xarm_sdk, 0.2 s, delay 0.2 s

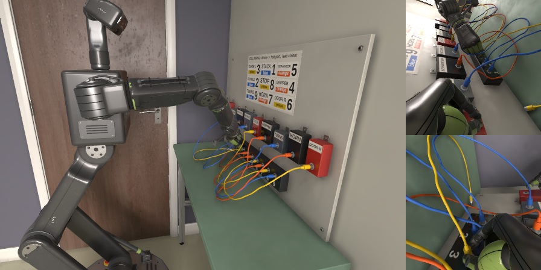R 626 106 108, 67 4 -74, -7 100 -1, 0, tips 17 36 125, 18 58 126, 7 45 63, -10 43 56, -22 42 51. L 622 384 232, 55 2 -84, -4 100 0, 0, tips 14 -38 124, 18 -48 125, 6 -44 68, -10 -41 60, -21 -40 55. Base. Camera 176 -890 497, 23 93 -29, 97 -24 2
right.set_servo_cartesian([626.4, 105.6, 108.2, -179.1, 42.1, -175.5])
right.set_gripper_position(0)
right.move_thumb(16.9, 36.5, 124.5)
right.move_index(17.6, 58.3, 126.2)
right.move_middle(6.8, 44.5, 63.1)
right.move_ring(-10.3, 42.9, 56.3)
right.move_little(-22.2, 41.9, 51.1)
left.set_servo_cartesian([621.7, 384.1, 232.3, -179.9, 33.2, -177.9])
left.set_gripper_position(0)
left.move_thumb(14.1, -37.8, 123.7)
left.move_index(18.0, -48.5, 124.7)
left.move_middle(6.4, -43.8, 67.6)
left.move_ring(-9.8, -41.5, 60.4)
left.move_little(-21.1, -39.8, 54.9)
base.move(0.0, 0.0, 0.0)

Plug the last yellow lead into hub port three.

right.set_servo_cartesian([627.6, 104.7, 107.5, -179.1, 41.8, -176.1])
right.set_gripper_position(4)
right.move_thumb(17.3, 57.4, 115.5)
right.move_index(19.6, 36.8, 116.2)
right.move_middle(6.8, 44.5, 64.6)
right.move_ring(-10.4, 42.4, 57.2)
right.move_little(-21.6, 42.0, 51.6)
left.set_servo_cartesian([623.4, 384.1, 231.2, -179.9, 33.1, -177.9])
left.set_gripper_position(4)
left.move_thumb(14.4, -42.6, 122.1)
left.move_index(18.0, -49.1, 124.6)
left.move_middle(6.4, -43.8, 67.7)
left.move_ring(-9.9, -41.6, 60.2)
left.move_little(-20.6, -39.7, 55.1)
base.move(0.3, 0.0, 0.0)
